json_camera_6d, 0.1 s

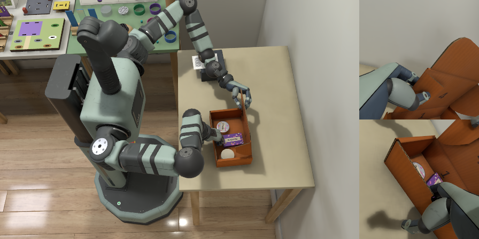R 126 89 1457, -12 49 86, 97 -12 21, 48, tips 13 9 105, 18 70 105, 3 70 105, -11 70 102. L 253 -52 1376, 9 96 -28, -100 9 2, 2, tips 12 -27 103, 17 -41 104, 5 -43 104, -10 -50 101. Base. Camera 2155, -5 -47 -88
{"right": {"position": [0.126, 0.089, 1.457], "rotation": [-0.208, -0.862, 0.463, 0.971, -0.124, 0.206], "gripper": 0.048, "thumb": [0.013, 0.009, 0.105], "index": [0.018, 0.070, 0.105], "middle": [0.003, 0.070, 0.105], "ring": [-0.011, 0.070, 0.102]}, "left": {"position": [0.253, -0.052, 1.376], "rotation": [-0.043, -0.275, -0.960, -0.995, 0.095, 0.017], "gripper": 0.002, "thumb": [0.012, -0.027, 0.103], "index": [0.017, -0.041, 0.104], "middle": [0.005, -0.043, 0.104], "ring": [-0.010, -0.050, 0.101]}, "base": [0.000, 0.000, 0.000]}

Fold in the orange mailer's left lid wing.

{"right": {"position": [0.124, 0.093, 1.462], "rotation": [-0.209, -0.859, 0.467, 0.968, -0.113, 0.225], "gripper": 0.052, "thumb": [0.013, 0.008, 0.105], "index": [0.019, 0.076, 0.105], "middle": [0.003, 0.073, 0.105], "ring": [-0.010, 0.071, 0.102]}, "left": {"position": [0.254, -0.051, 1.377], "rotation": [-0.042, -0.275, -0.960, -0.995, 0.094, 0.016], "gripper": 0.000, "thumb": [0.015, -0.048, 0.094], "index": [0.016, -0.023, 0.095], "middle": [0.005, -0.033, 0.100], "ring": [-0.010, -0.049, 0.101]}, "base": [0.000, 0.000, 0.000]}
